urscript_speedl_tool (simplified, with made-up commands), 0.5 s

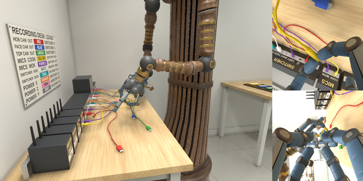R -24 247 1137, -43 16 -89, 69 69 -22, 29, tips 0 -24 179, 25 0 179, 0 25 179, -25 0 179. L -72 318 934, -46 85 25, 77 52 -38, 6, tips 0 13 162, 129 0 171, -1 -12 161, -115 0 177. Base. Camera 436, -1 25 97, 100 3 0

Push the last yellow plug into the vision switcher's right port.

right: speedl(in_tool([-0.001, 0.000, 0.000, 0.00, 0.00, 0.00]), a=5)
right: rq_move(216)
right: set_thumb([0.000, 0.000, 0.000])
right: set_index([0.000, 0.000, 0.000])
right: set_middle([0.000, 0.000, 0.000])
right: set_ring([0.000, 0.000, 0.000])
left: speedl(in_tool([0.033, -0.037, -0.031, 0.63, 0.25, 0.18]), a=5)
left: rq_move(255)
left: set_thumb([0.000, 0.000, 0.000])
left: set_index([0.000, 0.000, 0.000])
left: set_middle([0.002, -0.002, 0.003])
left: set_ring([0.000, 0.000, 0.000])
set_base([0.000, 0.000, 0.000])
